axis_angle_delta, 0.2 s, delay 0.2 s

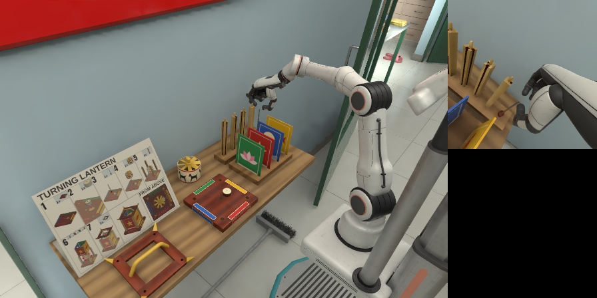R 726 -137 177, 7 2 -100, 96 25 8, 14, tips 24 42 154, 25 92 157, 9 62 105, -14 57 94, -30 56 84. Base. Camera -145 899 948, 58 -54 -61, -66 -75 3

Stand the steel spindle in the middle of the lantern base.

position: 0.0 0.1 -0.2; gripper: 1.2; thumb: 0.0 0.2 0.0; index: 0.0 -0.3 0.0; middle: 0.0 0.1 0.0; ring: 0.0 0.0 0.0; little: 0.1 0.0 0.0
base: 0.0 0.0 0.0
